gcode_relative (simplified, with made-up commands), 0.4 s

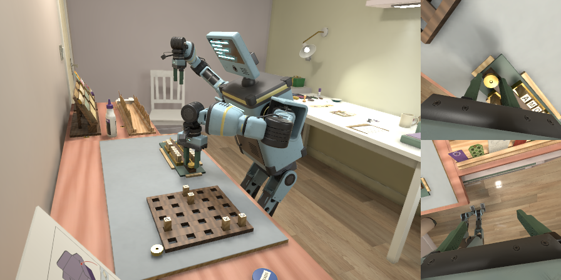R 365 -350 1257, 0 0 -100, 0 -100 0, 110. L 502 308 1037, 0 0 -100, 56 -83 0, 39. Base. Camera 836 1257 1509, -37 -86 -35, -92 38 4

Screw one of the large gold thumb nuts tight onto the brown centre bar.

T2 G91 G1 X0.0 Y0.0 Z0.6 A0.0 B0.0 C47.1 S38.6
